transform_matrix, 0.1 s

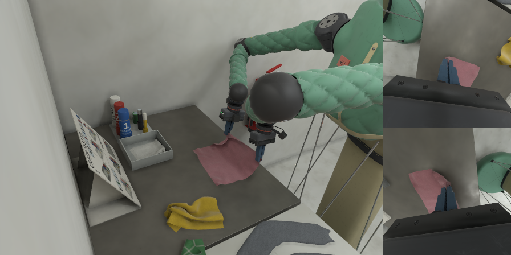R 516 -227 101, 16 6 -99, -96 -20 -17, 2. L 440 -14 101, 10 23 -97, 93 34 17, 2. Base. Camera 915 818 838, -17 -82 -55, -98 18 3
right matrix: 0.211 -0.965 0.156 0.516 -0.977 -0.204 0.060 -0.227 -0.026 -0.165 -0.986 0.101; gripper: 0.002
left matrix: -0.365 0.926 0.098 0.440 0.914 0.336 0.227 -0.014 0.177 0.173 -0.969 0.101; gripper: 0.002
base: 0.000 0.000 0.000

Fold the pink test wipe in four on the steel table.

right matrix: 0.206 -0.968 0.145 0.517 -0.978 -0.199 0.065 -0.229 -0.034 -0.155 -0.987 0.102; gripper: 0.004
left matrix: -0.356 0.930 0.094 0.442 0.918 0.329 0.221 -0.015 0.175 0.165 -0.971 0.103; gripper: 0.000
